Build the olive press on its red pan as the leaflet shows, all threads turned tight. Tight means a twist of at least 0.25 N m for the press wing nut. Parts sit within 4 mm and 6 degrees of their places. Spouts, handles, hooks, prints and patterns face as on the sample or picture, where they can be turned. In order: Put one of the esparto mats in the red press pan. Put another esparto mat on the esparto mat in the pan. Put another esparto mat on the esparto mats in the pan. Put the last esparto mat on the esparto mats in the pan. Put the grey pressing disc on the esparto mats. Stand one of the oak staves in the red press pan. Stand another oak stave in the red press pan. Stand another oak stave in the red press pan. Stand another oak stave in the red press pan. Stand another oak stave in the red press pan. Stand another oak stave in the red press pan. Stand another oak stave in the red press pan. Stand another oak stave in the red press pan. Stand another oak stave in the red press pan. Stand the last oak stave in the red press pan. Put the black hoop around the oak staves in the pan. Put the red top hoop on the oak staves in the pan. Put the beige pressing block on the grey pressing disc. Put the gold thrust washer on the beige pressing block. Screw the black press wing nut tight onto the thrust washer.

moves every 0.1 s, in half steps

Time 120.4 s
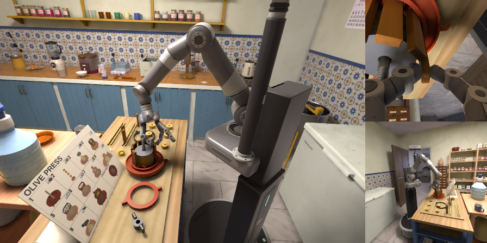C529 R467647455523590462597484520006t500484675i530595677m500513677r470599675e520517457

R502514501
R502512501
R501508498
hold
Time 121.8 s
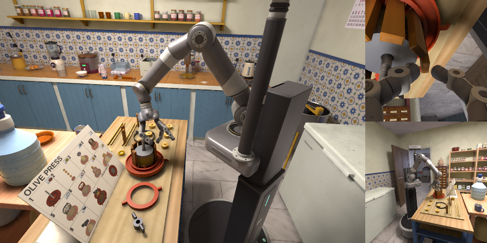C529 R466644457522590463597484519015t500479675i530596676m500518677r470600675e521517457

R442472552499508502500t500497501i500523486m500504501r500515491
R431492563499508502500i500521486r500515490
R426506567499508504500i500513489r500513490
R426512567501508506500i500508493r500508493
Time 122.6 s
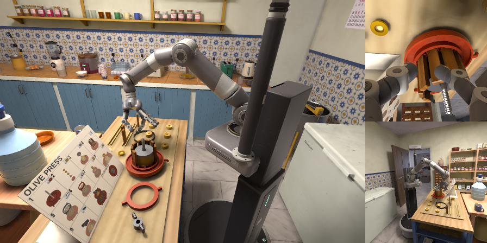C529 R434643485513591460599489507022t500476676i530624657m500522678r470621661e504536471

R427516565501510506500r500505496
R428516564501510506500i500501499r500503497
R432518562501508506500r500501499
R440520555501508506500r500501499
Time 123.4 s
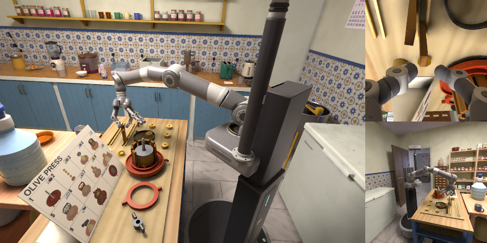C529 R412650505506591460600493498023t500476676i530625657m500522678r470623659e492566485

hold
hold
R500514500500496503500
R500528500500492503500t500504500m500496500r500502498
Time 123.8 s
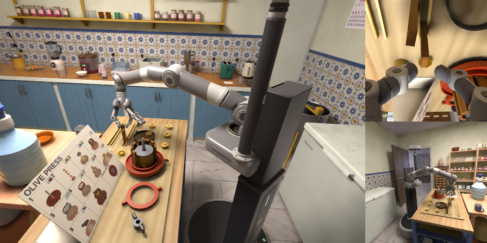C529 R412651505505592460600494499023t500476676i530625657m500522678r470623659e492566485

R501534498500492503500t500505500m500495500
R501532498499492504500
R501518498t500505500m500495500
Rt500505500m500495500
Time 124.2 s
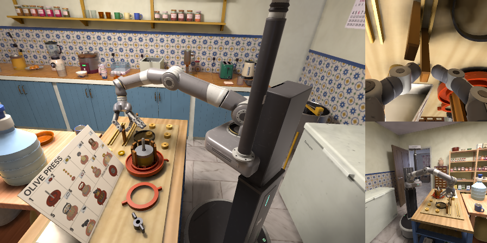C529 R412658504505592460600496504013t500481676i530625657m500517678r470622660e492568486

Rt500505500m500495500
Rt500501500m500499500
Rt500505498i500498502m500491496r500502498
Rt500510495i500493506m500483492r500498502
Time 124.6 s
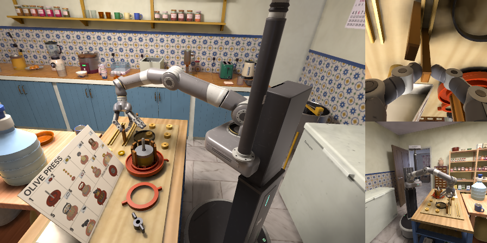C529 R412657504505592460600496504009t500483676i530624657m500515678r470621660e492568486

R500498500t500515493m500477489r500494505
R500484500i500492506r500492506
R500464500i500492506r500491506
R507440498i500492506m500478490r500493505
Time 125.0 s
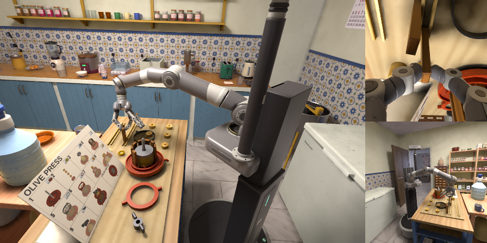C529 R412654504505592460600496504006t500484675i530616664m500514677r470613667e492566485

R516422492500502500500i500492505r500492505
R533416482501506498500i500492505r500492505
R550422472501508498500i500492505
R563436465498510499500i500492505r500494503
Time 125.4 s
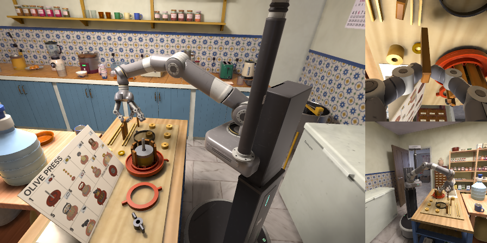C529 R419636501503592461600496500006t500484675i530606671m500514677r470604672e499547480

R573450462498512499500i500492505r500495502
R579462457500514497500
R584468447500514497500i500496502r500495502e571410461
R583472442500516497500i500499500r500495502
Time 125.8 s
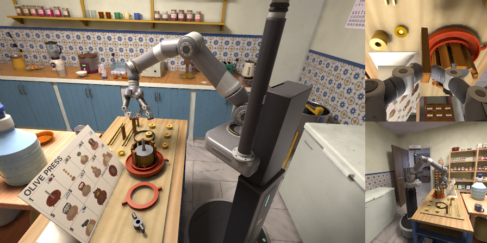C529 R436627491499592460599496489006t500484675i530598675m500514677r470599674e514525471

R578472438500516497500
R571470431500514497500i500499500
R566470424500514497500i500497501
R559472420500516497500
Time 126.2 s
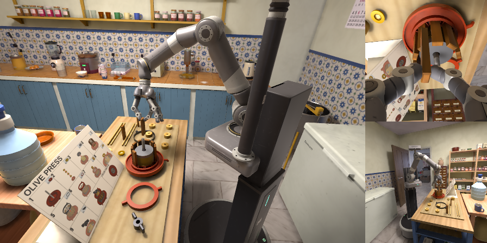C529 R452621475494592460597496476006t500484675i530597676m500514677r470595676e531510461

R553472415500516497500
R550476412500514497500
R548484408498514499500
R542508419498514499500
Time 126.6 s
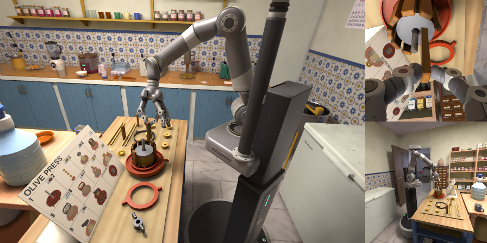C529 R463616456490592461593495465006t500484675i530595676m500514677r470595676e550502453

R533534435500512497500
R520544460
R507540483500502500500
R502524497
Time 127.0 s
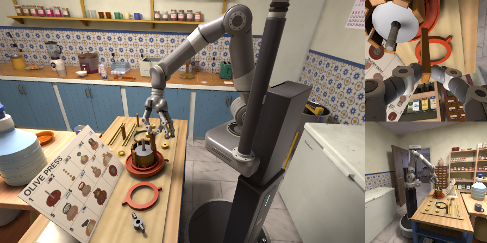C529 R468624446488592462591495459006t500484675i530595676m500514677r470595676e552501451

hold
hold
R499514502497496500500
R499532504494494501500
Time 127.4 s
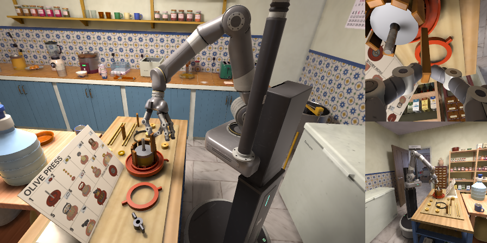C529 R468626446488591461592494460006t500484675i530595676m500514677r470595676e550502452

R498550503
R499562502
R502558501
R502548501
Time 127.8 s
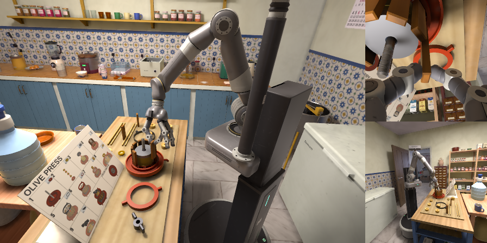C529 R468639446489591459592494462006t500484675i530595676m500514677r470595676e540505453

R502534501
R500526500
R501520498
R500518500
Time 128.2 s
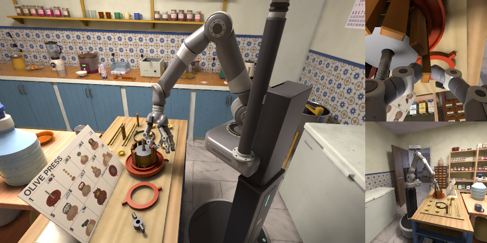C529 R468645446489591459592494461006t500484675i530595676m500514677r470595676e536507454

R502516501
R502516501
R500516500
R500514500
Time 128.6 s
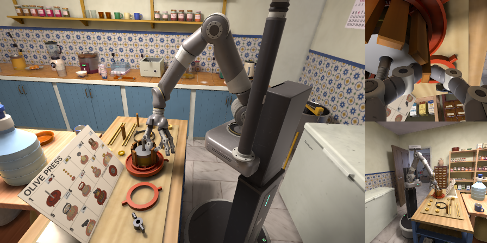C529 R468649446489591459592494461006t500484675i530595676m500514677r470595676e533509454

R500508500
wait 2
Rt500510496m500483493
R500498500t500504499m500494498
Rt500499500m500501500
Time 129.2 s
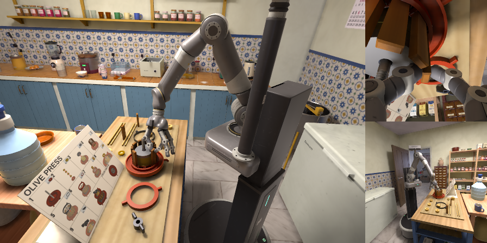C529 R468650446489591459592494461007t500484676i530595676m500514678r470595676e532509454

R500494500t500498500m500502500
R502482501t500497500m500503500
R498466506t500496500m500503500
R487456530507494498500
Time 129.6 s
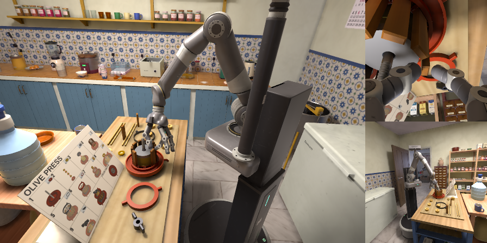C529 R467645448489591460592494462014t500480676i530595676m500518678r470595676e535508454

R474454558512486494500t500497500i500512494m500503500r500512494
R463470580516482492500t500496500i500517491m500503500r500517491
R457490592520480493500i500517490m500503500r500517490
R455502598522480494500i500516489r500516489
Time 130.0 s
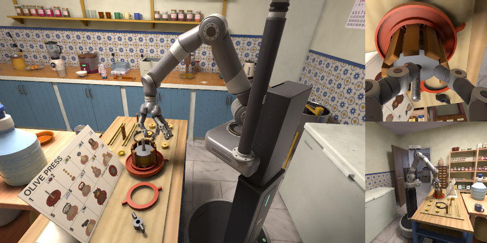C529 R459639466499596471596493474021t500477676i530611667m500521678r470611667e531510455

R457506598522480494500i500514490r500513490
R457508598522480494500i500511492r500510492
R457510595522480497500i500506495r500507495
R457510595524480498500
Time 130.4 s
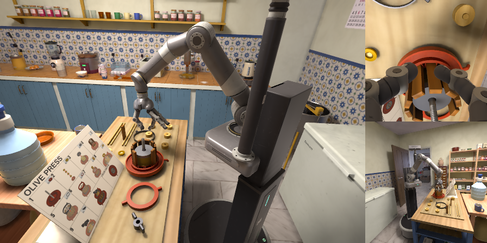C529 R450641488506599488599492489022t500476676i530623658m500522678r470624657e520517458

R459508599524480498500i500501499
R459508596523480499500i500502498
R459510596523480502500i500503497
R459510596523480502500
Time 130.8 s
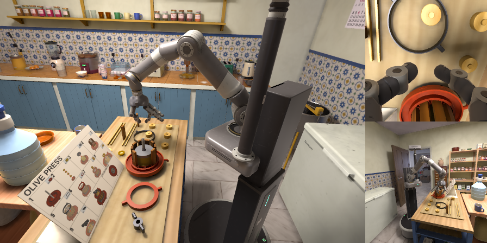C529 R441643510508600506600492503022t500476676i530622659m500522678r470625657e511525461

R459510596523480502500
R459510596525480503500
R459510596524478505500
R460510595524478505500
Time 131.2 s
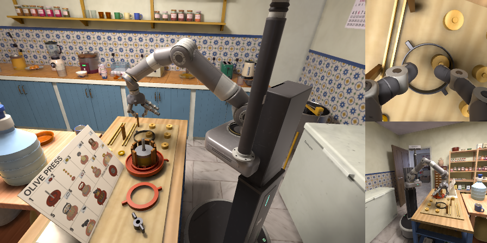C529 R432645532504597523598492518022t500476676i530622659m500522678r470625657e504534465

R460512597522480507500
R462514591521480508500
R465514584520482507500
R476516559515488506500
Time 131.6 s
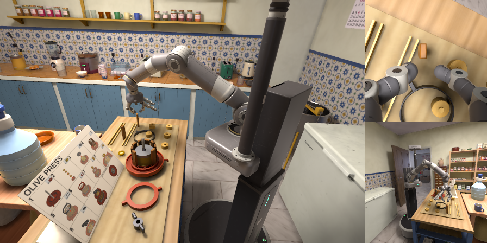C529 R424648552496593537595492530022t500476676i530622659m500522678r470625657e499543471

R485516536511492506500
R494510515
hold
R498500499
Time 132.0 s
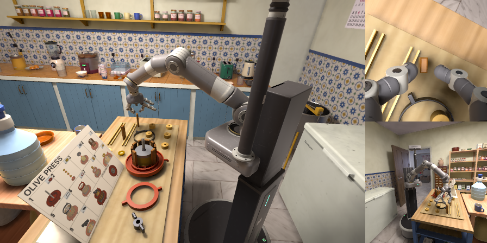C529 R423650555494591540595493532022t500476676i530622659m500522678r470625657e498545472

hold
R500502500
R500514500
R500528500t500504500i500502498m500496500
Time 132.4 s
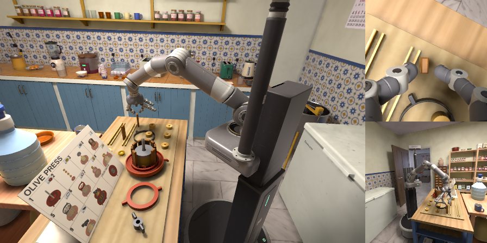C529 R422652555494591540595493532022t500476676i530622659m500522678r470625657e497545472

R500534500t500505500m500495500
R500532500m500495500
R501518498t500505500i500503497m500495500
Rt500505500m500495500
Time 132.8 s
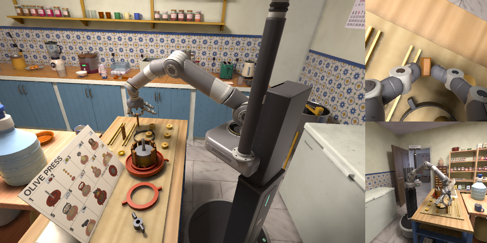C529 R422657555494591540595493532011t500481676i530621660m500516678r470625657e496548473

Rt500505500m500495500
Rt500501500m500498500
Rt500505498i500502498m500490496r500498501
Rt500510495i500498501m500482491r500495505
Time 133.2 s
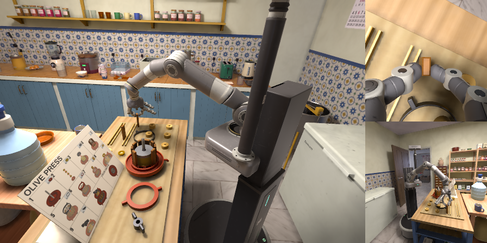C529 R422657555494591540595493532008t500483676i530621661m500515679r470624658e496548473

R502498501t500514493i500494504m500477488r500493506
R502484501i500493505m500478489r500492506
R505468496500494500500t500515494i500495503m500478490r500492506
R521458481500472500500i500498501r500492506
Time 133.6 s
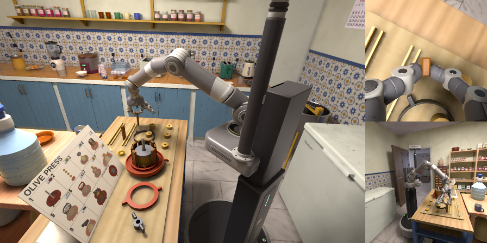C529 R423653554492591540593493536006t500484675i530606671m500513677r470614665e497546472

R543460465500450500500i500501499r500492505
R557464457500436500500i500503498r500492505
R559472454498432499500r500492505
R552480456498436499500r500492505e597432547
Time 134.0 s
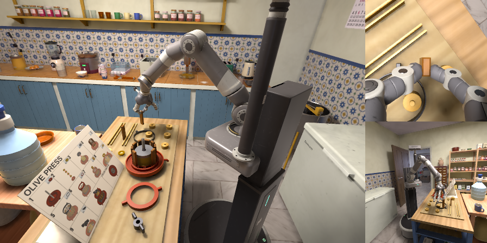C529 R435646544474591532565492576006t500484675i530604673m500513678r470605671e515525475

R548482458497440500500r500492504e592448551
R547484463497442500500e581460542
R543484465498444499500e571468535
R543486465498446499500i500503498r500496502e568476533
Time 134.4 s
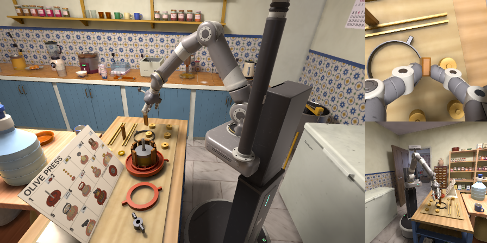C529 R445642535463591518526491596006t500484675i530605672m500513678r470598675e533516483

R542486467496446499500e563480529
R542484467496446499500e560484527
R543484465497444500500e560488530
R547484463497440500500
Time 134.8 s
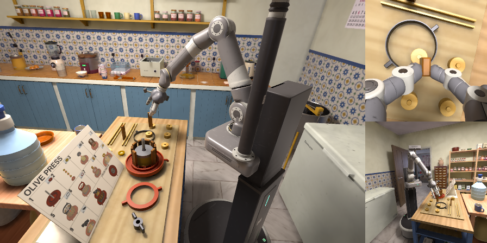C529 R454639526459591501483491598006t500484675i530604673m500513678r470595677e546511488

R549482461496436499500
R547482457497432498500
R543482452498430499500
R537480450496430499500
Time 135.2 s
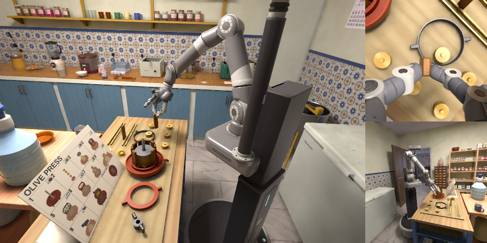C529 R465634516465592481436491576006t500484675i530605673m500513678r470594677e557510492

R532480449496430499500
R525480449497430498500
R519480444497430498500
R513480442497428498500
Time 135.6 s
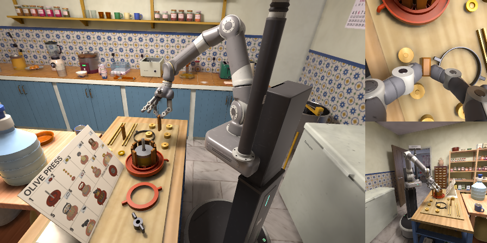C529 R471630503480592465406492532006t500484675i530605672m500513678r470594677e559511494

R507480440498428499500
R501480438498430499500
R494480434497430498500
R488480432497430498500
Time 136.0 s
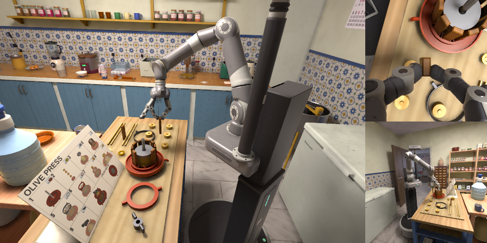C529 R471626488502591460403492477006t500484675i530605672m500513678r470594677e554513497

R484480431498430499500
R481480429501430498500
R479480427501430498500e443524503
R478482426498430499500e441526499
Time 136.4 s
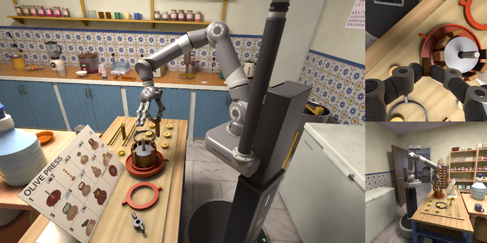C529 R467621473523591467429493430006t500484675i530605672m500513678r470594677e543518497

R478482429498430499500
R479480427500432500500
R479480425500432500500
R482480424500430500500
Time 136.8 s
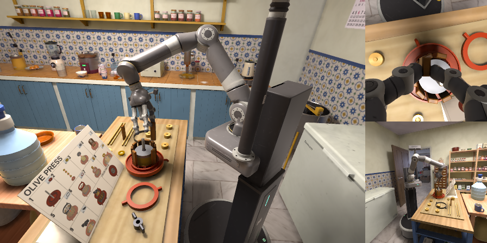C529 R463617457537591484476493403006t500484675i530605672m500513678r470594677e530522492

R480484426500430500500
R482490424500430500500
R484502428500432500500
R486526435500440500500
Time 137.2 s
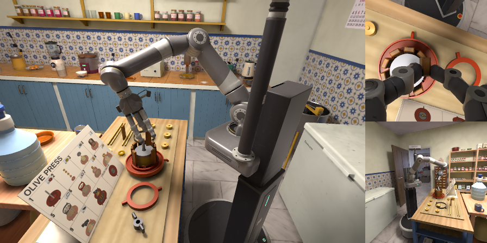C529 R459616441541591505528492404006t500484675i530605672m500513678r470594677e517526481

R488544449500452500500
R495546474502474501500
R500534493
R502516501499500502500e494510511
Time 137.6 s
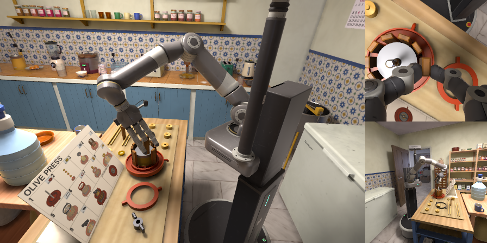C529 R458625436539591512544493411006t500484675i530605672m500513678r470594677e510530476

hold
hold
hold
hold
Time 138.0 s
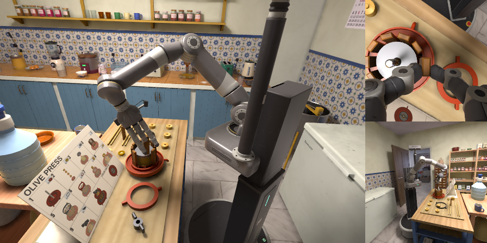C529 R458625436539591512544493411006t500484675i530605672m500513678r470594677e510531477

R502514501501502498500
R500532500502504497500
R500552500
R500562500
